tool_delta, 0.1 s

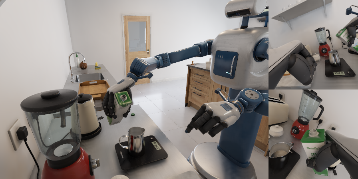R -90 365 666, -7 97 -23, -87 -17 -46, 40, tips 26 34 175, 29 89 176, 6 101 178, -18 103 173, -39 101 155. L 221 369 523, -67 74 1, 61 55 56, 0, tips 30 -63 114, 25 -67 177, 9 -62 105, -14 -57 94, -32 -55 85. Camera 522, -1 33 94, 100 3 0

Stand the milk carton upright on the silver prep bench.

R499494492496509514485t500535490i500489497m500486496r500496499l501499500 L499500499500500499500t501499500i500499500m500500500r500500500l500500500
